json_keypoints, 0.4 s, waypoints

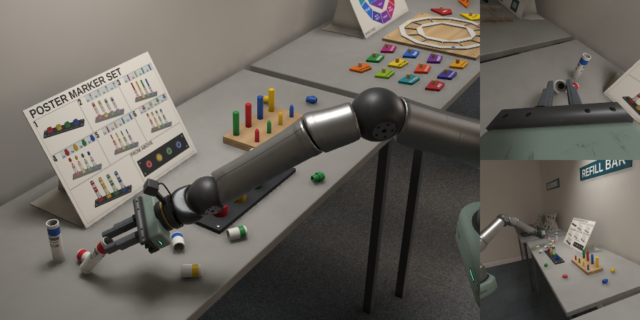R 885 169 871, 89 14 -43, 29 -91 30, 24. Base. Camera 529 1259 1712, 7 -86 -51, -100 -7 -1
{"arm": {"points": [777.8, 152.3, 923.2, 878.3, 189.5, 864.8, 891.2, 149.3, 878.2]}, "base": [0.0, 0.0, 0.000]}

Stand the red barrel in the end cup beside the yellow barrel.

{"arm": {"points": [768.1, 139.4, 923.4, 872.1, 165.5, 868.6, 877.9, 147.4, 874.6]}, "base": [-0.1, -0.1, 0.000]}
